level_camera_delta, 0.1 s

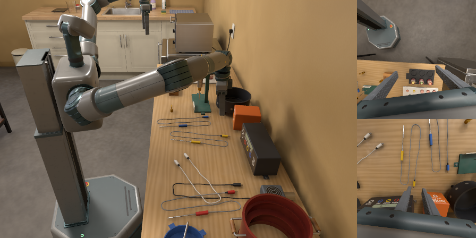R 219 667 1098, 10 99 -2, 19 0 98, 36. L -211 472 1795, 0 100 0, -23 0 97, 128. Base. Camera 814, 1 55 84, 100 -1 0

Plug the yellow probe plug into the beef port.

R514550489500499500500 L500500501500500500500 B500500500
